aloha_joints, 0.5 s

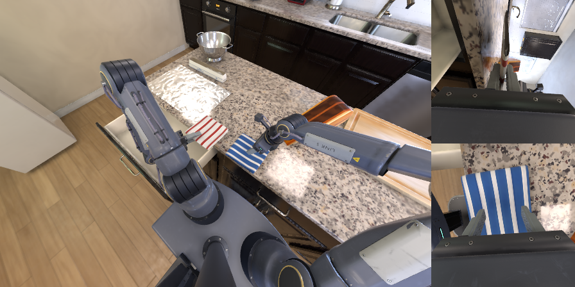R joints -13 47 37 102 141 -44 -19, 377 120 974, 0 34 -94, 100 -1 0, 68. L joints 70 36 -25 134 74 96 80, 263 359 962, 94 -33 -9, 9 0 100, 11. Torso joints 539. Camera 23 46 1536, 39 33 -86, 65 -76 0
[1.221, 0.633, -0.436, 2.343, 1.298, 1.679, 1.399, 0.10, -0.229, 0.827, 0.641, 1.780, 2.458, -0.768, -0.338, 0.62, 0.539]

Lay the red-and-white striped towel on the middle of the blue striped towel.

[1.233, 0.604, -0.456, 2.207, 1.283, 1.723, 1.556, 0.00, -0.230, 0.878, 0.603, 1.801, 2.405, -0.699, -0.328, 0.62, 0.539]
